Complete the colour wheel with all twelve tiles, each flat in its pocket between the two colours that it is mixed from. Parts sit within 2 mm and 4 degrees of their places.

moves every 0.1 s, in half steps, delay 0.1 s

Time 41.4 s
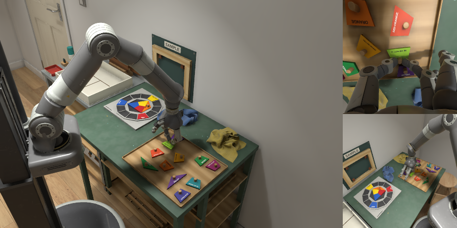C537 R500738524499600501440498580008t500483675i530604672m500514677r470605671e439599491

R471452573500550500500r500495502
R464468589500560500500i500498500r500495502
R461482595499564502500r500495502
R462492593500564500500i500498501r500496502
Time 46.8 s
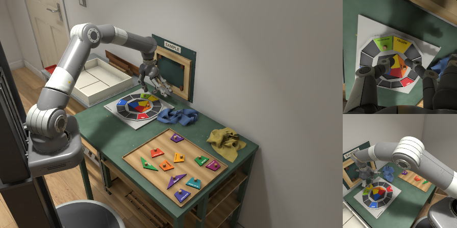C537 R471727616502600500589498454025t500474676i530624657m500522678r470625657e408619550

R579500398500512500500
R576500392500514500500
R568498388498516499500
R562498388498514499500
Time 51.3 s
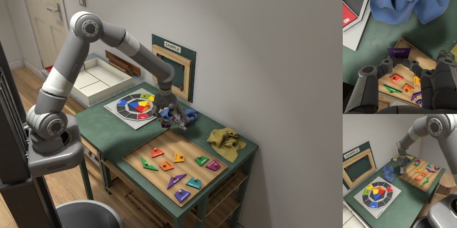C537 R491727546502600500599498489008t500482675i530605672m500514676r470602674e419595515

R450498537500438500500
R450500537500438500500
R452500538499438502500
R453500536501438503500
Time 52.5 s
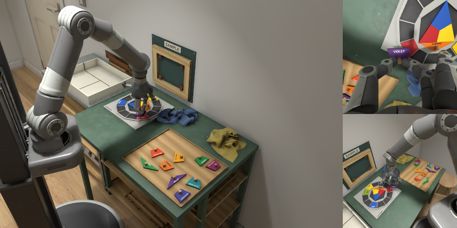C537 R459727571500600502522498597008t500482675i530605672m500514676r470602674e413592513

R448500538500438500500
R447500540500438500500
R445504543502438501500e493504516
R442512546500438500500
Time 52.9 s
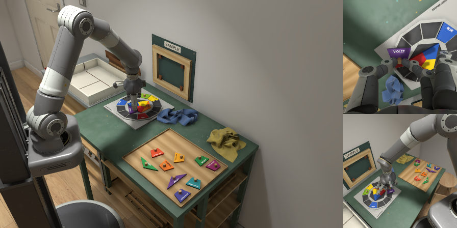C537 R449727578500600501480499598008t500482675i530605672m500514676r470602674e413592514

R441522543500440500500
R457532531500452500500
R477536518502468501500
R490530507502484501500
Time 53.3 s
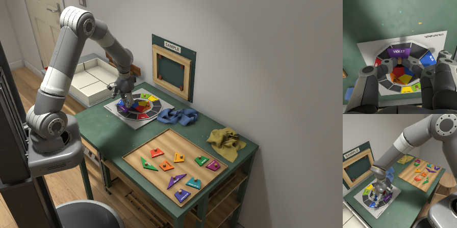C537 R438732587499600501440499580008t500482675i530606672m500514676r470602674e413595520

R497522501
R500514500
R501508498500500500500
hold
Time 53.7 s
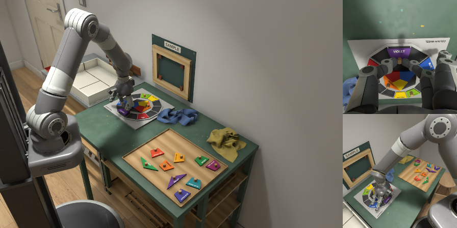C537 R436737589499600501435498576008t500482675i530606672m500514676r470602674e415597523

hold
R500500500
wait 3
R498502499500502500500
R498506499498504499500
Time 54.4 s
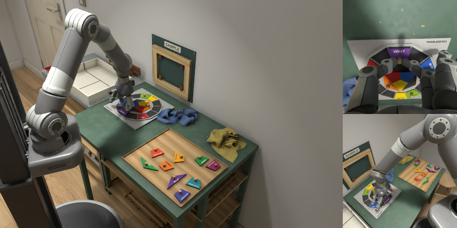C537 R436738588499600501435498576008t500482675i530606672m500514676r470602674e415597523

R498508499
R499508502
R500508500
R500510500t500507498i500502499m500489496r500505497
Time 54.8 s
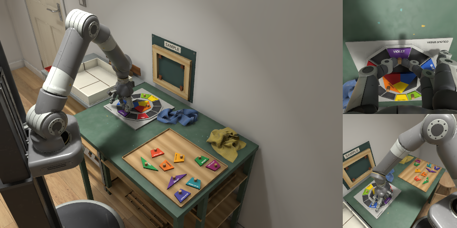C537 R436740588499600500436499577008t500482675i530606672m500514676r470602674e415598524

Rt500502499i500501500m500496499r500502499
R500502500t500499500m500501500r500501500
Rt500498500m500502500r500499501
Rt500497500m500503500
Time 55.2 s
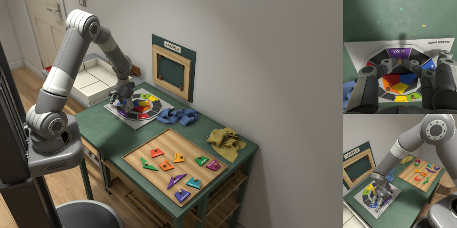C537 R436741589499600500436499577011t500481675i530606672m500515677r470603673e415599525

R500502500t500496500m500503500
Rt500496500i500504498m500503500r500504498
R500500500t500496501
R501490498t500496501
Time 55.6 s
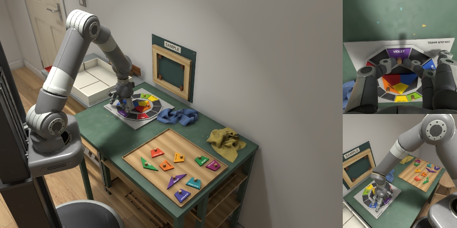C537 R436741589499600500436499577017t500478675i530607671m500519677r470604673e415599525

R502476496m500501500
R508460486500506500500t500499500i500507495m500502500r500509494
R519454469499514502500i500511492m500502501r500512491
R536466440499526502500i500512490m500502501r500514489
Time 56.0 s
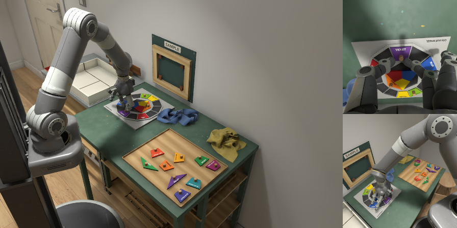C537 R438733585499600500440499580021t500476675i530614666m500520677r470613667e413595519

R551482416500534500500i500510492m500502501r500510492
R559494404500540500500r500509492
R562498398500546500500i500504497r500509493
R562500397500550500500t500499501r500505496
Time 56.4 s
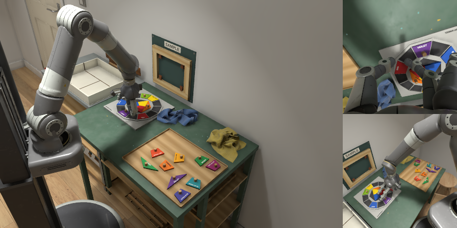C537 R450731565499600501466498594023t500476675i530624658m500522678r470620661e413589508

R562500398500550500500i500501499r500505496
R563500399500550500500r500502498
R564500397500552500500
R562500397498550499500r500501499
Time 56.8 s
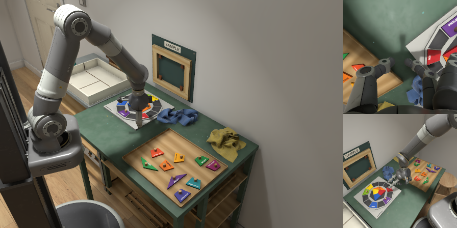C537 R464731542500600503505497600024t500475676i530623658m500522678r470623659e414587499

R562500398498548499500r500503497
R562502398498546499500
R560504402500540500500
R546512422500530500500
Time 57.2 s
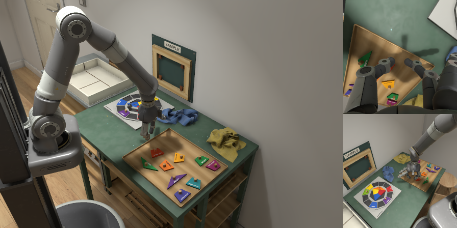C537 R476731522500600502536498593024t500475676i530623658m500522678r470622659e416587494

R533520447498520499500
R517522473498512499500
R507520490
R501514498499502497500
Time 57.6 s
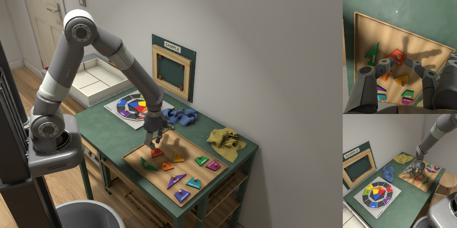C537 R482735512500600502549498587024t500475676i530623658m500522678r470622659e422589492

R499508502
hold
hold
hold
R500510500t500502500m500499500
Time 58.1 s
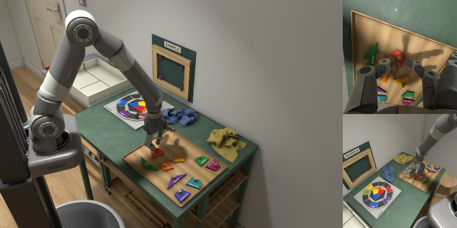C537 R482737512501600502549498587024t500475676i530623658m500522678r470622659e423589493

R500522500t500504500m500497500r500502498
R502524501t500504499i500501499m500495499
R502518501t500504500m500497500e510510511
R500512500t500503499m500497499
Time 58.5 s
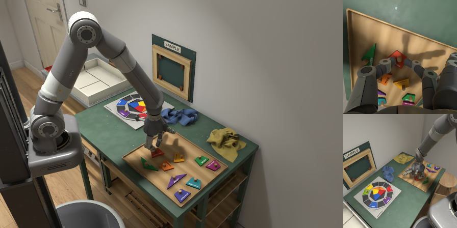C537 R482741512501600502549498587017t500478676i530623659m500519678r470621660e426592495

R500506500t500506498i500499501m500493497r500500499
R500504500t500501500i500502498m500499500r500503497
R500504500t500504499i500501499m500495499r500503497
Rt500507498i500497502m500490497r500501499
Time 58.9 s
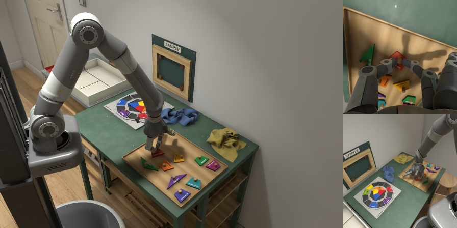C537 R482742512501600502549498587012t500481675i530622659m500516677r470619662e427592495

Rt500510496i500493505m500485494r500496503
Ri500492506r500494505
Rt500510496i500494504m500485494r500494504
Ri500498502r500496503
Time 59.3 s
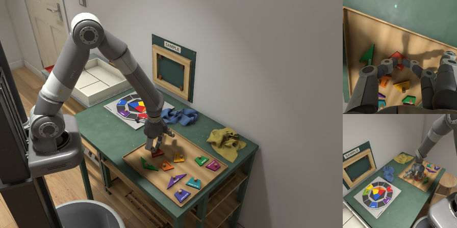C537 R482743512501600502549498587009t500483675i530610669m500514677r470612667e427592495

hold
Ri500502499r500495503
R498492499r500498501
R499480502
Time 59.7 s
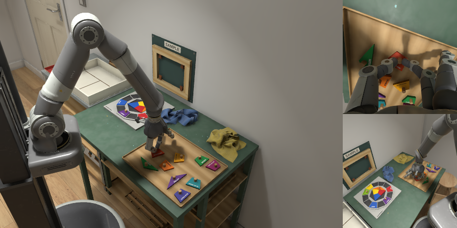C537 R482742512501600502549498587008t500483675i530609670m500514677r470607671e426592495

R499460508500498500500r500497501
R498446519500496500500
R493444549500492500500r500494503
R488452580500490500500i500501499r500494503
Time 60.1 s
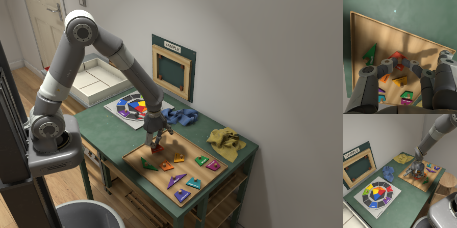C537 R481733515502600502547497588008t500483675i530607671m500514677r470604672e419588494

R483468600499488502500r500493503
R482484606499488502500
R483496609500488500500r500495502
R481500610501486498500
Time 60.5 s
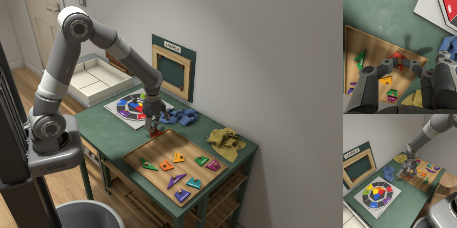C537 R479727534501600502540498592008t500483675i530604673m500514677r470597675e417588499

R482500608501486498500
R482500608502486501500
R483500609502486501500
R483502609501488498500
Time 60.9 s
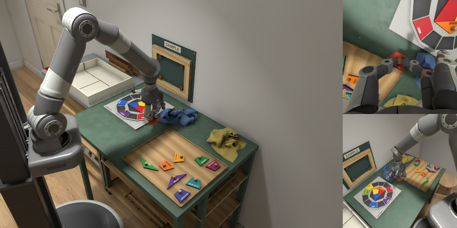C537 R474727562501600502529498596008t500483675i530603673m500514677r470595676e419594512

R482508608501488498500
R482516602502490501500
R488530574502492501500
R495540544503494499500
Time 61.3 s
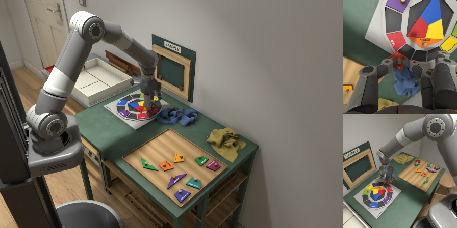C537 R471730585501600502521498598008t500483675i530603673m500514677r470595676e422601523

R498536519
R498526504e500510515
R499516497e498504510
R500506500e501502503
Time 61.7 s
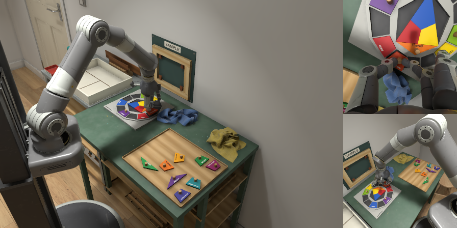C537 R470737588501600502519498598008t500483675i530603673m500514677r470595676e423605527

R503502499
hold
hold
hold
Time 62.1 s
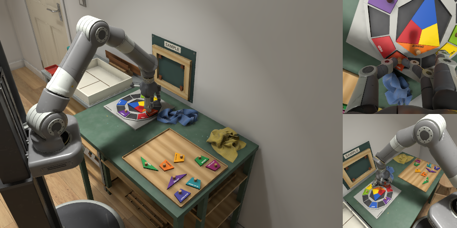C537 R470738588501600503519497598008t500483675i530603673m500514677r470595676e423605527

hold
R501502498
R499506497
R498508499
R500508500
R500510500
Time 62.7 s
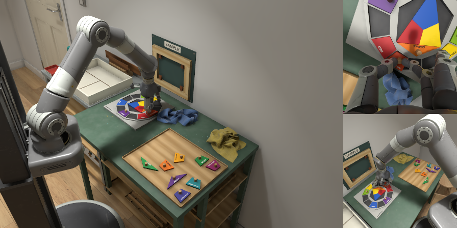C537 R470739588501600503519497598008t500483675i530603673m500514677r470595676e423605528

R500510500t500507498i500503498m500489496
R500506500t500502500i500501499m500496499
R500504500t500499500i500501500m500501500
Rt500498500m500502500
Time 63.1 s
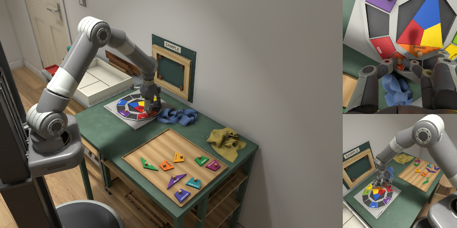C537 R470740588501600503519497598009t500482675i530601674m500515677r470595676e424606528

Rt500496500m500503500
Rt500496500m500503500
Rt500496500i500502499m500503500r500504498
Rt500496501
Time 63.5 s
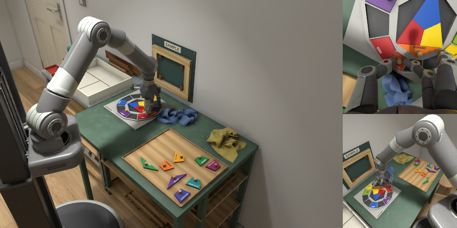C537 R470741588501600503519497598015t500480674i530604673m500519677r470595676e424606528

Rt500496501i500501499
R501500498t500496501i500501499
R501490498t500496501
R501476498t500496501
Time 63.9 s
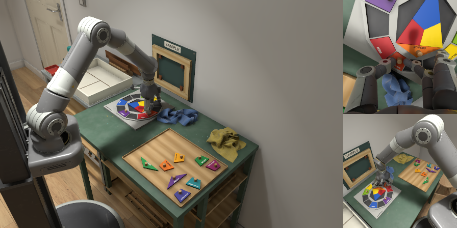C537 R470740588501600502519497598019t500478675i530602674m500520677r470598674e424606528

R504456491500494500500t500499500i500512492m500501500r500510495
R511444476500486500500t500500501i500517488m500502501r500518490
R527450446500478500500i500515489r500519488
R541464420500470500500i500510493m500502501r500515489
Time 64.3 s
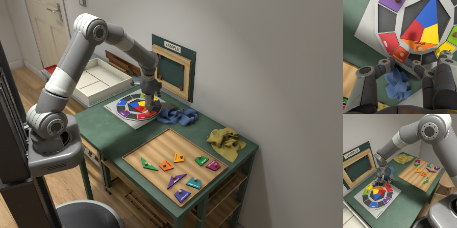C537 R473730582502600503509497600022t500476676i530612668m500521678r470614666e422600520

R549482402499462502500i500513489r500510492
R552492396499456502500t500499500i500512490
R552498394499454502500r500504497
R552500394498452499500i500505496
